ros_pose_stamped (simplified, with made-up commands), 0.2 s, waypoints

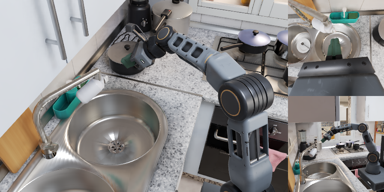R 540 -288 1222, 78 10 -61, 15 -99 4, 0. Camera 211 451 1826, 24 -68 -69, -94 -33 0
pose: {position: {x: 0.5398, y: -0.2876, z: 1.2218}, orientation: {x: -0.894, y: -0.078, z: -0.440, w: 0.016}}
gripper: {position: 0.0000}

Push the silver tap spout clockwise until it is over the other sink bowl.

pose: {position: {x: 0.5943, y: -0.2878, z: 1.2092}, orientation: {x: -0.904, y: -0.083, z: -0.418, w: 0.026}}
gripper: {position: 0.0010}
